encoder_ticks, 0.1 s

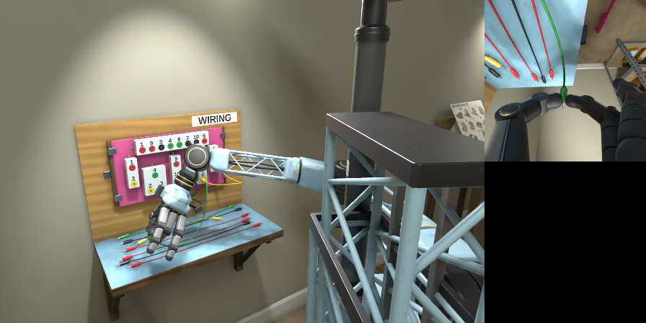R joints -89 89 99 88 -65 69 -123, -577 466 841, -50 -35 -79, 49 -87 7, 3, tips 0 -17 160, 30 95 176, 0 10 162, -30 95 176. Torso joints 333. Base. Camera -314 -413 1342, 1 96 -29, 100 -2 -1
1033,3057,3172,3051,1303,2828,647,3,0,-17,160,30,95,176,0,10,162,-30,95,176,333,0,0,2048

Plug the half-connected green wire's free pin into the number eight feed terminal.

1005,3064,3144,3039,1262,2815,609,0,0,1,148,30,94,176,0,-16,143,-30,94,176,335,0,0,2048
